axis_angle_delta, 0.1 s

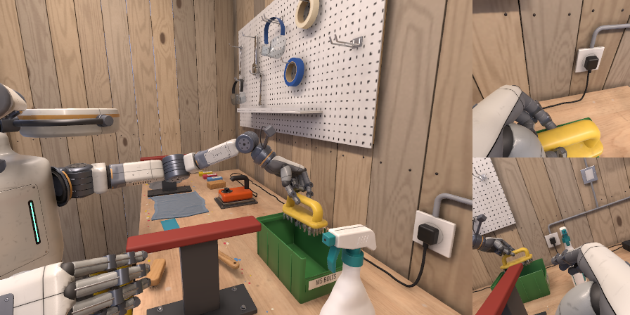R 450 -32 1127, -12 91 -41, 90 27 35, 96, tips 15 -12 123, 21 106 124, 4 106 125, -13 107 122, -28 104 102. L 634 426 1098, 45 -40 -80, -67 -74 0, 11, tips 15 -29 124, 15 -65 125, 7 -45 63, -10 -43 56, -22 -42 51. Camera 745 -219 1342, -42 88 -20, 90 43 -2

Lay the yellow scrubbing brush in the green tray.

right position: 0.0 0.0 0.0
left position: 0.0 0.1 -0.8; rotation: -0.05 -0.40 0.92 0.1; gripper: 0.0; thumb: 0.1 -1.2 -0.3; index: 0.2 1.2 -0.4; middle: 0.0 0.0 0.0; ring: 0.0 0.0 0.0; little: 0.0 0.0 0.0
